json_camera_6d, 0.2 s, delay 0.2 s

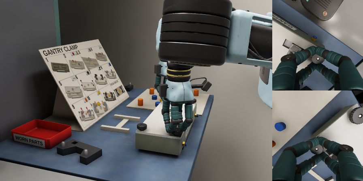R 113 22 1037, 0 96 27, 49 23 -84, 0, tips 19 -3 127, 19 6 131, -19 11 132, -19 2 125. L 107 100 745, 0 96 27, 24 26 -94, 0, tips 19 2 127, 19 -9 132, -19 -8 131, -19 2 128. Base. Camera 370, 0 -96 -26
{"right": {"position": [0.113, 0.022, 1.037], "rotation": [0.872, -0.129, 0.473, 0.490, 0.234, -0.840], "gripper": 0.000, "thumb": [0.019, -0.003, 0.127], "index": [0.019, 0.006, 0.131], "middle": [-0.019, 0.011, 0.132], "ring": [-0.019, 0.002, 0.125]}, "left": {"position": [0.107, 0.100, 0.745], "rotation": [0.972, -0.063, 0.228, 0.236, 0.258, -0.937], "gripper": 0.000, "thumb": [0.019, 0.002, 0.127], "index": [0.019, -0.009, 0.132], "middle": [-0.019, -0.008, 0.131], "ring": [-0.019, 0.002, 0.128]}, "base": [0.000, 0.000, 0.000]}

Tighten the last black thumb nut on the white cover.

{"right": {"position": [0.113, 0.022, 1.040], "rotation": [0.314, -0.251, 0.916, 0.950, 0.087, -0.301], "gripper": 0.016, "thumb": [0.018, -0.017, 0.132], "index": [0.019, 0.016, 0.131], "middle": [-0.019, 0.015, 0.131], "ring": [-0.019, -0.021, 0.132]}, "left": {"position": [0.107, 0.102, 0.745], "rotation": [0.779, -0.167, 0.604, 0.627, 0.207, -0.751], "gripper": 0.014, "thumb": [0.019, 0.016, 0.131], "index": [0.019, -0.015, 0.131], "middle": [-0.019, -0.015, 0.131], "ring": [-0.019, 0.016, 0.131]}, "base": [0.000, 0.000, 0.000]}
